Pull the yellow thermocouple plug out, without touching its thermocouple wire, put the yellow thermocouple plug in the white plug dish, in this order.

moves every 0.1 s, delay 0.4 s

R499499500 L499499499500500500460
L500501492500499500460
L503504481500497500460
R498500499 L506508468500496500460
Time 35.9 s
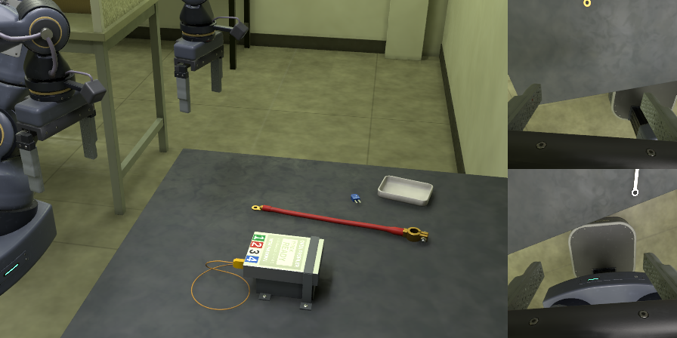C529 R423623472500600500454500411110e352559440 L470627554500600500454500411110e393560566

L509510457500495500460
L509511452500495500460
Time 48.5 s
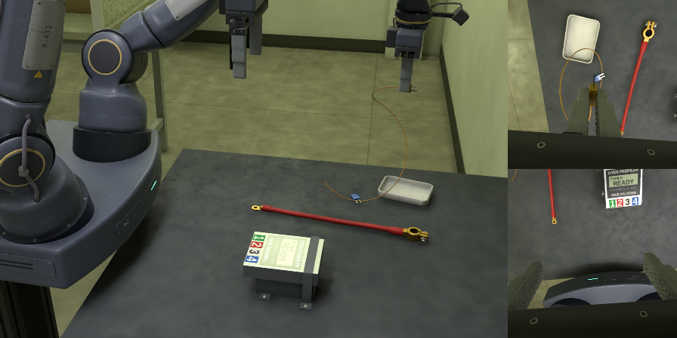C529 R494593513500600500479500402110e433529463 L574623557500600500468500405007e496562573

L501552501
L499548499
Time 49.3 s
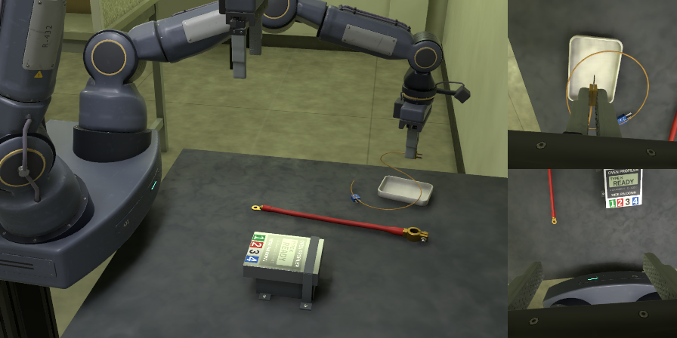C529 R494593513500600500479500402110e433529463 L582664562500600500459500409007e506585574

hold
hold
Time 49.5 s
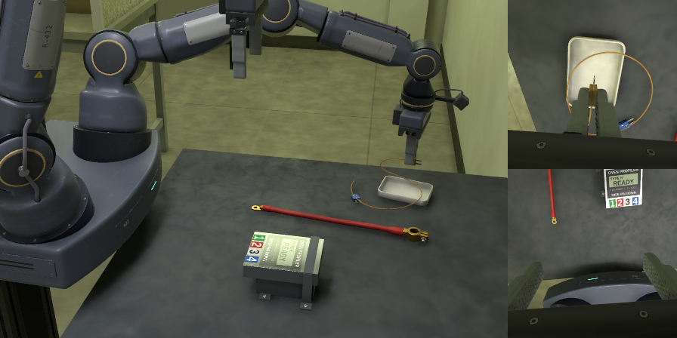C529 R494593513500600500479500402110e433529463 L582667562500600500460500409007e507586574

L498510498
L496520497
L494527497
L494526496
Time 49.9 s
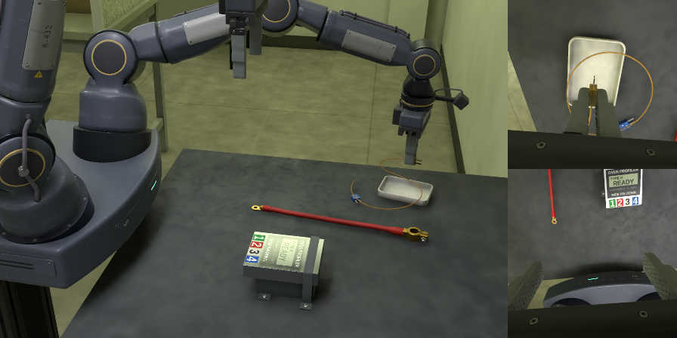C529 R494593513500600500479500402110e433529463 L582666562500600500460500409007e507586574

L494524496
L495519498
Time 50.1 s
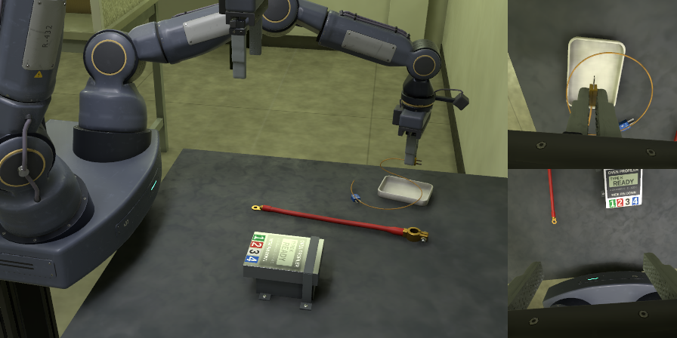C529 R494593513500600500479500402110e433529463 L582668562500600500460500409007e507587574

L497514499
L499510500
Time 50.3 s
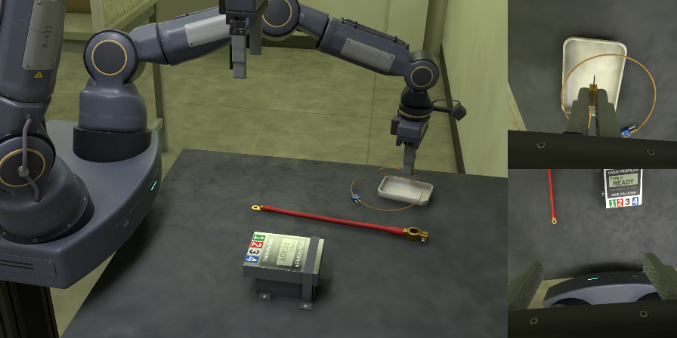C529 R494593513500600500479500402110e433529463 L581674561500600500460500409007e507589574

L499505500
L499503500
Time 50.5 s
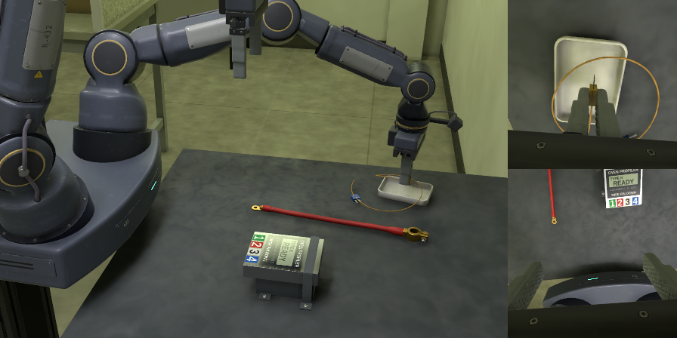C529 R494593513500600500479500402110e433529463 L580679560500600500460500409007e508591574

hold
hold
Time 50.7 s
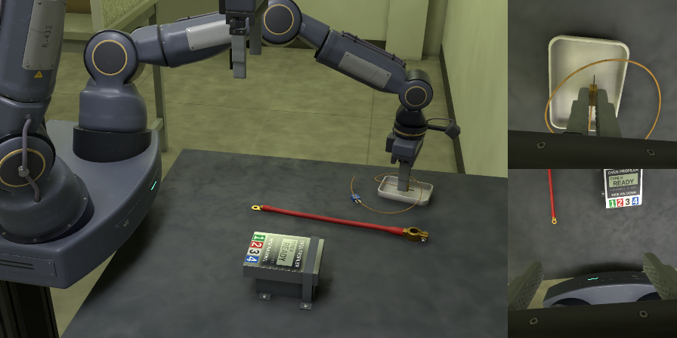C529 R494593513500600500479500402110e433529463 L579683560500600500460500409007e508593574

hold
L498499499500500500512
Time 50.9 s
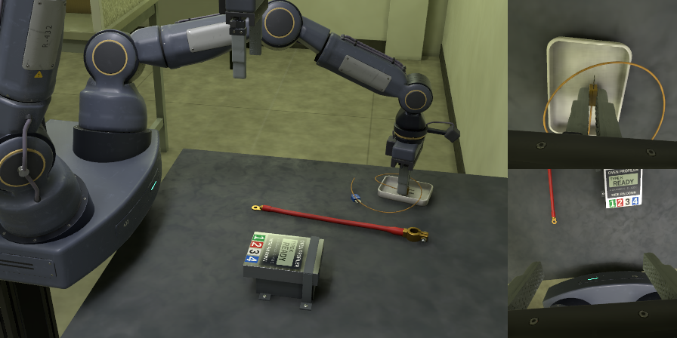C529 R494593513500600500479500402110e433529463 L579684560500600500460500409007e509594574

hold
hold
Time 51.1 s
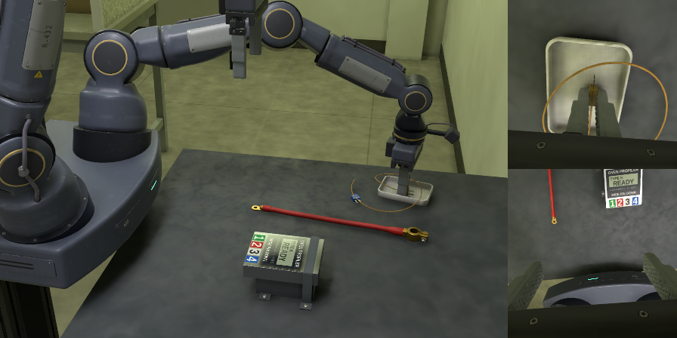C529 R494593513500600500479500402110e433529463 L579685560500600500460500409007e509594574

L499499500
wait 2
L499496499
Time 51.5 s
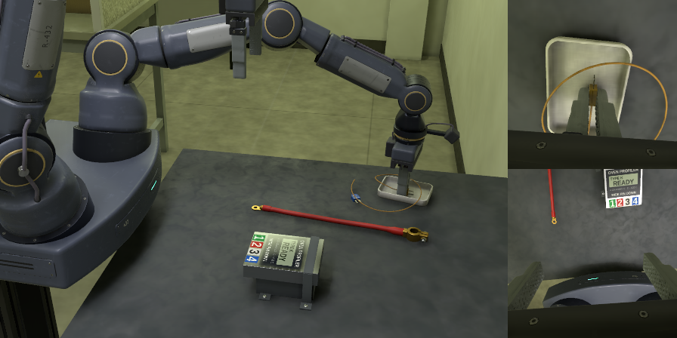C529 R494593513500600500479500402110e433529463 L579685560500600500460500409011e509594574

L499490499
L499481500
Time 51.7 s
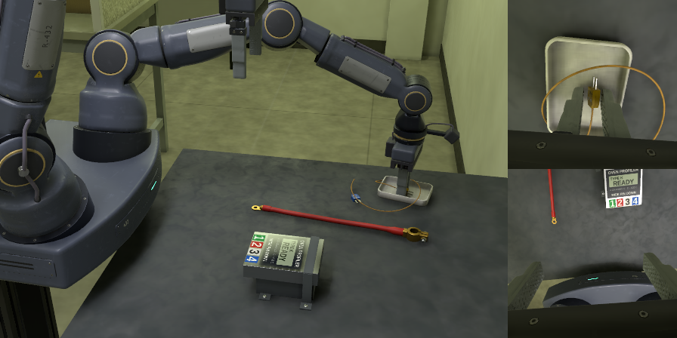C529 R494593513500600500479500402110e433529463 L579685560500600500460500409019e509594574

L498472500
L499464499
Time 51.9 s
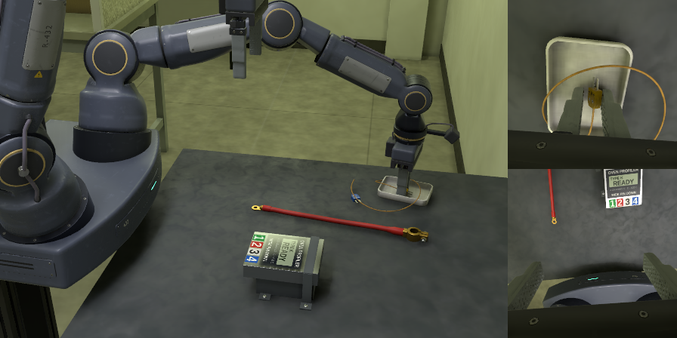C529 R494593513500600500479500402110e433529463 L579685560500600500460500409019e509594574

L499458499
L499456499501500500531
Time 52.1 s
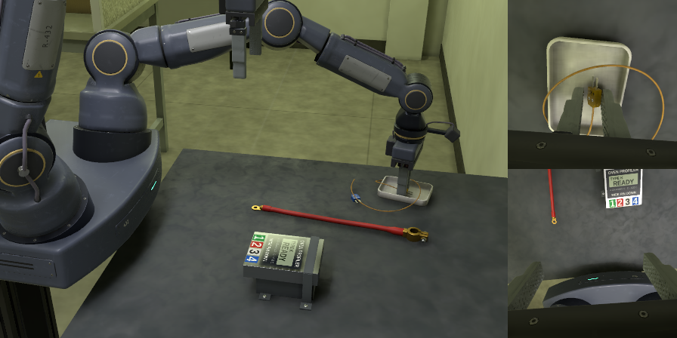C529 R494593513500600500479500402110e433529463 L579683560500600500460500409019e508593574

L498456500
L498462500500500500500
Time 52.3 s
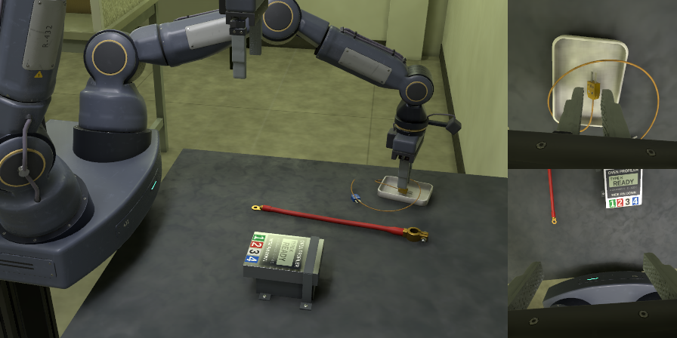C529 R494593513500600500479500402110e433529463 L579680560500600500460500409019e508589574

L499468500
L499478500
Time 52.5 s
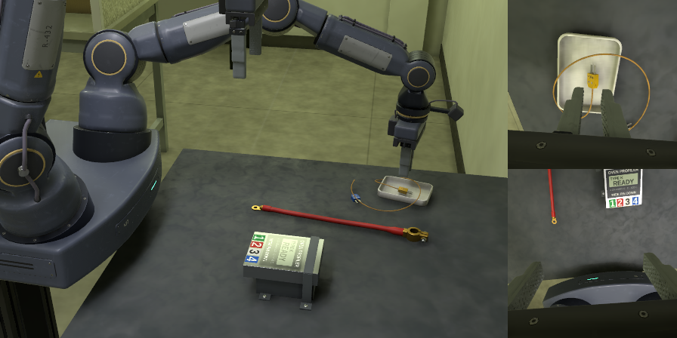C529 R494593513500600500479500402110e433529463 L579670560500600500460500409019e506585575

L498490499
hold
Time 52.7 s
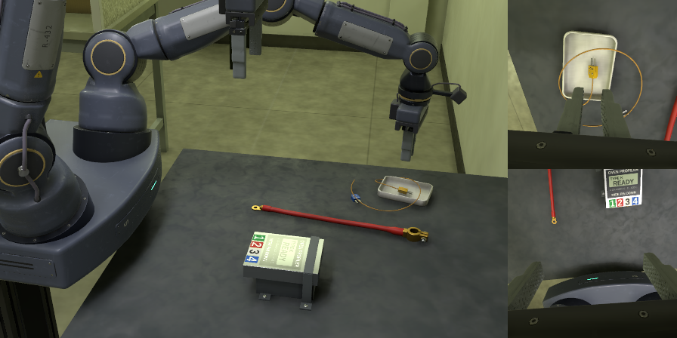C529 R494593513500600500479500402110e433529463 L579660560500600500460500408019e505580574

hold
hold
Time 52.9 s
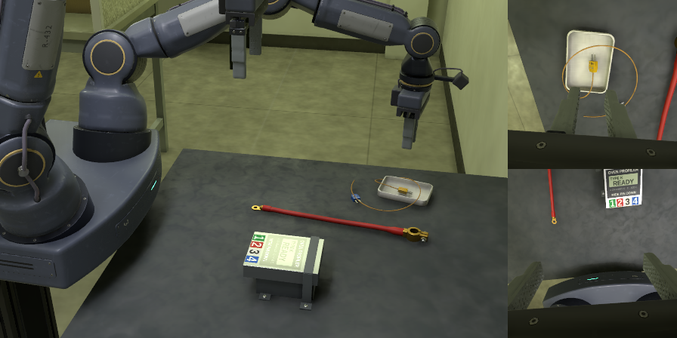C529 R494593513500600500479500402110e433529463 L579653560500600500460500408034e504577574

hold
hold
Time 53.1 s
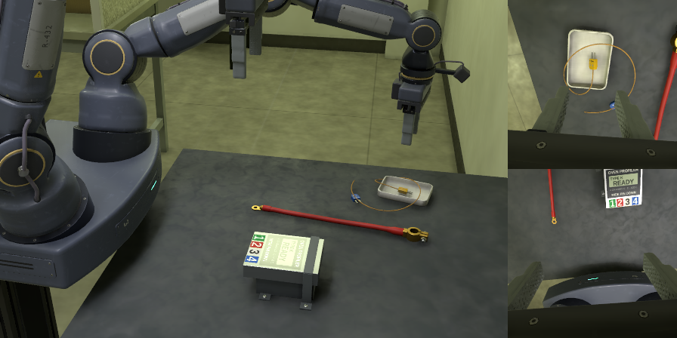C529 R494593513500600500479500402110e433529463 L579651560500600500460500409050e503576574

hold
hold
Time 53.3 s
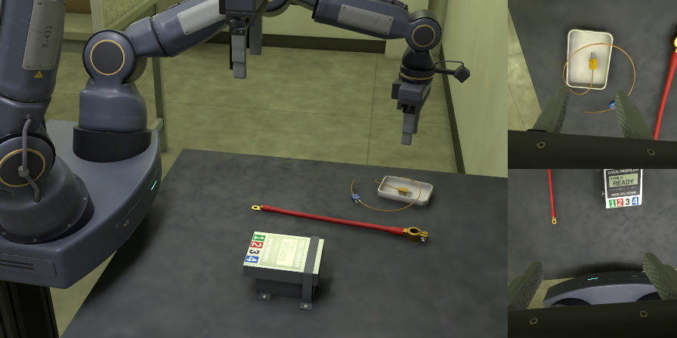C529 R494593513500600500479500402110e433529463 L579651560500600500460500409050e503576574

hold
hold
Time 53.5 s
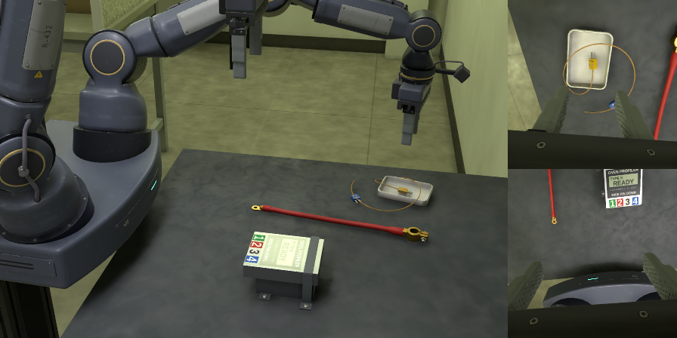C529 R494593513500600500479500402110e433529463 L579651560500600500460500409050e503576574

hold
hold
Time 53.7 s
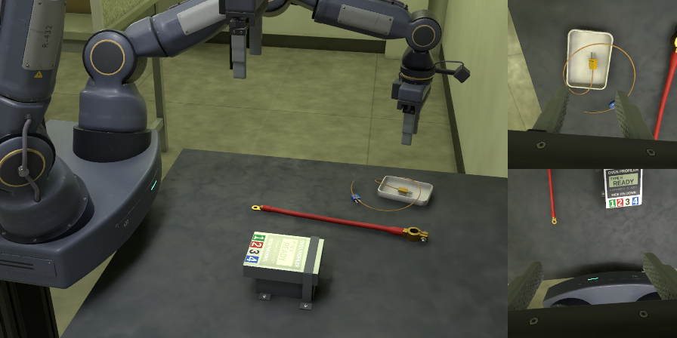C529 R494593513500600500479500402110e433529463 L579651560500600500460500409050e503576574

hold
hold
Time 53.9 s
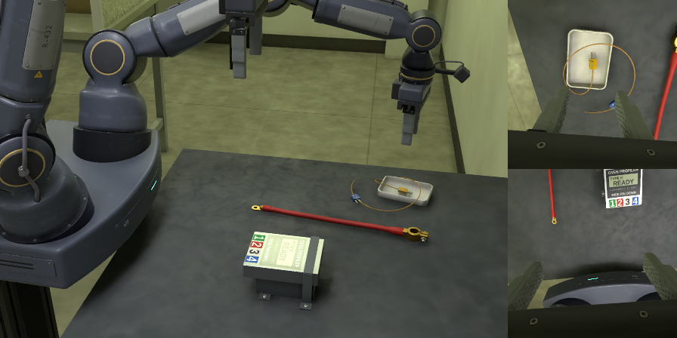C529 R494593513500600500479500402110e433529463 L579651560500600500460500409050e503576574

done
